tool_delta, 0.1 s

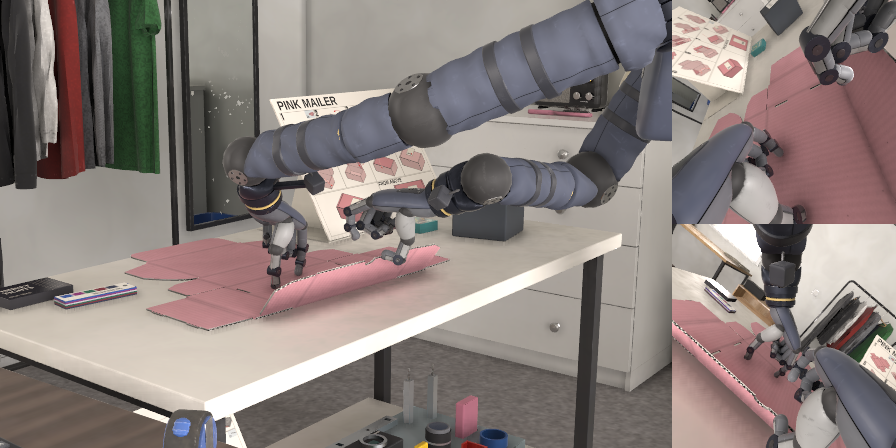R 50 348 1449, -40 89 22, -78 -45 44, 26, tips 15 20 105, 16 78 107, 6 44 74, -10 40 66, -21 39 60. L -77 396 1501, -2 100 1, -41 0 -91, 43, tips 13 -8 124, 13 -87 125, 6 -44 73, -9 -41 65, -21 -40 59. Base. Camera 413, 0 21 98, 100 0 0

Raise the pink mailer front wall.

R493524510500499500499t500500499i500500500m500500500r500500500l500500500 L503505521498502500502t501502501i502499501m500500499r500500500l500500500 B500500500
